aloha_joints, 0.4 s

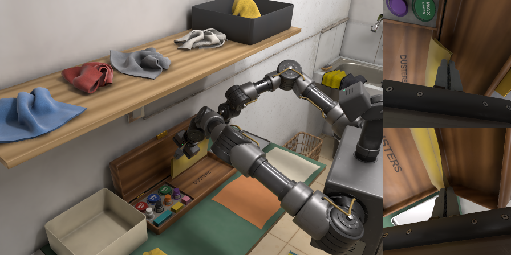R joints 117 20 -124 87 -60 -6 78, 699 -230 164, 52 -11 -84, 83 -17 54, 3. L joints 109 -10 -121 52 -54 9 -122, 741 -26 162, 52 -11 -85, 83 -18 53, 2. Torso joints 665. Base. Camera 81 1042 1060, 42 -75 -52, -87 -49 0
[1.898, -0.174, -2.113, 0.909, -0.934, 0.161, -2.134, 0.02, 2.034, 0.346, -2.169, 1.519, -1.045, -0.099, 1.362, 0.02, 0.665, 0.000, 0.000, 0.000]

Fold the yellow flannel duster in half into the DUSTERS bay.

[1.874, -0.209, -2.141, 0.813, -0.913, 0.195, -2.168, 0.02, 1.996, 0.350, -2.126, 1.461, -1.065, -0.120, 1.306, 0.02, 0.665, 0.000, 0.000, 0.000]
